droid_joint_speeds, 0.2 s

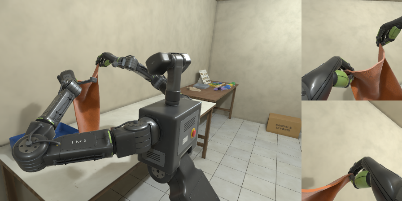R joints 107 31 -66 109 28 -81 65, 557 -65 1331, 82 8 -56, 56 6 83, 0, tips 15 49 121, 21 58 126, 4 58 124, -12 53 122, -27 54 110. L joints 83 56 -55 118 42 -40 67, 543 122 1248, 63 -57 -53, -60 7 -79, 0, tips 12 -50 120, 22 -56 126, 3 -59 124, -12 -52 122, -27 -54 109. Torso joints 378. Base. Camera -318 694 1438, 53 -81 -27, -83 -56 5

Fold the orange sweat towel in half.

[-0.13, 0.25, 0.14, 0.33, 0.17, 0.21, -0.04, 1.00, 0.000, 0.000, 0.000, 0.000, 0.000, 0.000, 0.000, 0.000, 0.000, 0.000, 0.000, 0.000, 0.000, 0.000, 0.000, 0.37, 0.24, -0.09, 0.01, 0.64, 0.01, -0.65, 1.00, 0.000, 0.000, 0.000, 0.000, 0.000, 0.000, 0.000, 0.000, 0.000, 0.000, 0.000, 0.000, 0.000, 0.000, 0.000, 0.000, 0.000, 0.000, 0.00]
